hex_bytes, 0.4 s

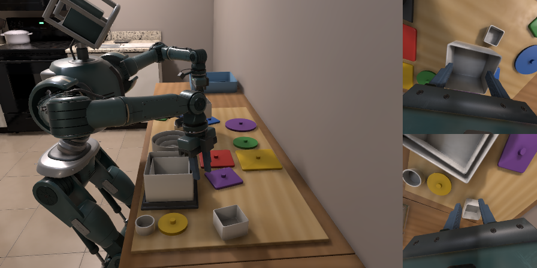R 1 465 751, 12 99 -4, 66 -5 75, 39. L -14 456 1349, 0 100 1, -22 -1 98, 76. Base. Camera 625, 0 42 91, 100 0 0

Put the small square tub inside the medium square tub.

5627F488F8738BDB72A539C83A36F47F17FC84C476800800800
